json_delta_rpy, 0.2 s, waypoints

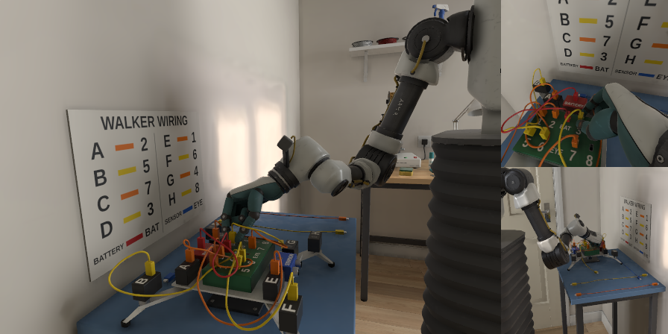R 492 -417 97, 58 12 -81, 29 -96 7, 0, tips 15 39 124, 16 60 125, 6 45 64, -10 43 56, -22 42 51. Base. Camera 883 -24 324, -74 -65 -16, -66 75 -4

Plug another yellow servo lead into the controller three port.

{"arm": {"position": {"x": -0.1, "y": -0.1, "z": -0.7}, "rotation": {"roll": 0.0, "pitch": 0.1, "yaw": 0.0}, "thumb": {"thumb_x": 4.9, "thumb_y": 33.3, "thumb_z": -16.8}, "index": {"index_x": 6.7, "index_y": -33.4, "index_z": -17.1}, "middle": {"middle_x": -0.1, "middle_y": 0.0, "middle_z": -0.2}, "ring": {"ring_x": -0.1, "ring_y": -0.1, "ring_z": 0.2}, "little": {"little_x": 0.5, "little_y": -0.7, "little_z": 0.8}}, "base": {"forward": 0.6, "left": 0.2, "turn_left": 0.0}}
